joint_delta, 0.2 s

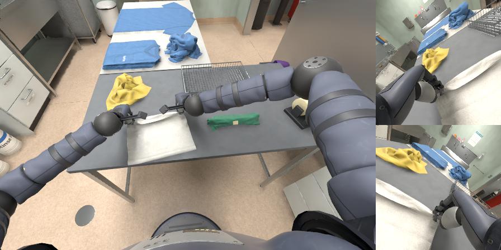R joints 87 20 -119 93 27 -50 102, 606 -18 886, 17 10 -98, 97 15 18, 0, tips 15 38 124, 21 50 126, 2 47 125, -13 47 122, -28 49 109. L joints 34 43 -54 110 11 -70 68, 565 195 888, 19 -5 -98, -97 -15 -18, 0, tips 15 -41 124, 21 -52 126, 4 -50 125, -13 -47 122, -27 -49 109. Torso joints 741. Base. Head -6 54. Camera 123 -8 1442, 58 -6 -81, -10 -99 0

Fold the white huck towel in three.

R506510494537460473534500t505535482i497478489m503493496r500501500l500501500 L484509500532463495520500t505467482i498522490m501509496r500500500l500499500 T498 B500500500 E499500
